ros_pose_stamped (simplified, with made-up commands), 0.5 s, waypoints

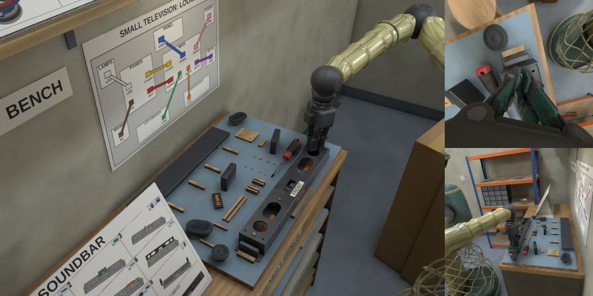R 531 -344 88, -1 0 -100, -54 84 0, 7. Base. Camera 631 727 897, 15 -77 -62, -98 -18 -1
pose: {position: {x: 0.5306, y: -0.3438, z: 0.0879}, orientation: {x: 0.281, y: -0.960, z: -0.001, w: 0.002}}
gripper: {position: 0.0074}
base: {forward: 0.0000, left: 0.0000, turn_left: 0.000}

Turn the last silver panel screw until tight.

pose: {position: {x: 0.5317, y: -0.3553, z: 0.0874}, orientation: {x: -0.237, y: -0.972, z: -0.002, w: 0.002}}
gripper: {position: 0.0001}
base: {forward: 0.0001, left: 0.0000, turn_left: 0.000}
